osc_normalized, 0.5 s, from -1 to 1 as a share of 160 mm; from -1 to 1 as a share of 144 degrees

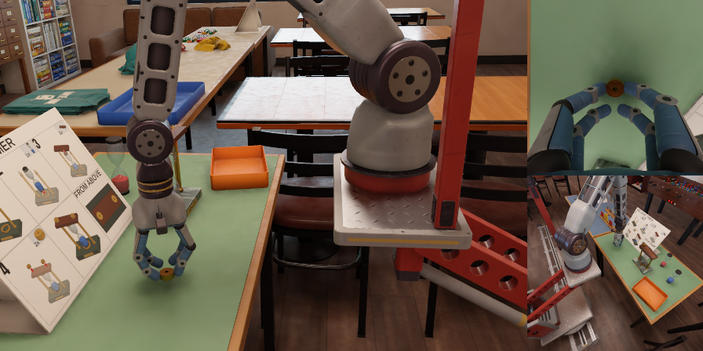R 663 150 816, 0 0 -100, 92 39 0, 22, tips 19 -19 147, 18 19 147, -18 10 145, -18 -14 144. Base. Camera 369 939 1337, 12 -91 -39, -99 -12 -3

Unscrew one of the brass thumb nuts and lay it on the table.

[-0.002, -0.001, -0.119, 0.000, 0.000, 0.000, 0.88, 0.000, 0.000, 0.000, 0.006, 0.002, 0.001, 0.000, 0.000, 0.000, 0.000, 0.000, 0.000, 0.000, 0.000, 0.000]
